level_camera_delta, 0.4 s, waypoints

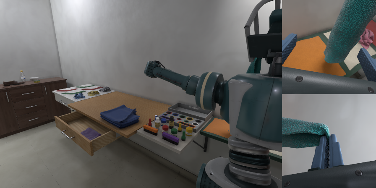R 687 38 873, 16 38 91, 7 -92 37, 4. L 533 293 938, 91 38 14, 15 0 -99, 110. Base. Camera 1403, 0 29 96, 100 1 0

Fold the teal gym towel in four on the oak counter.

R500500500500500500496 L500500500 B500500500
